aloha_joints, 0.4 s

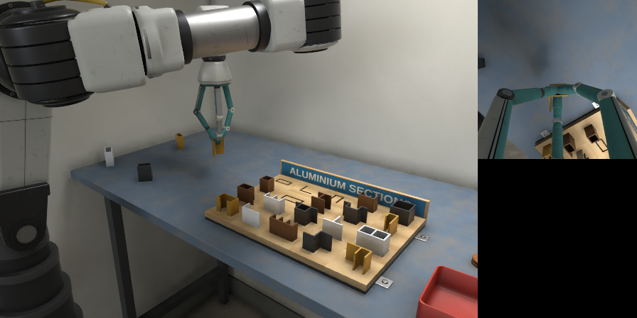R joints 102 26 -95 95 -84 88 -49, 505 2 910, 0 0 -100, 46 -89 0, 0, tips 0 -5 199, 5 2 199, -7 4 200. Torso joints 285. Base. Camera -139 -729 1217, 66 67 -35, 71 -71 -2
[1.779, 0.446, -1.650, 1.657, -1.472, 1.537, -0.848, 0.00, 0.000, -0.005, 0.199, 0.005, 0.002, 0.199, -0.007, 0.004, 0.200, 0.285, 0.000, 0.000, 0.000]

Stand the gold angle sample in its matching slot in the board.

[1.774, 0.717, -1.648, 1.678, -1.500, 1.567, -1.394, 0.00, 0.000, 0.003, 0.196, -0.004, -0.002, 0.195, 0.004, -0.004, 0.195, 0.285, 0.000, 0.000, 0.000]
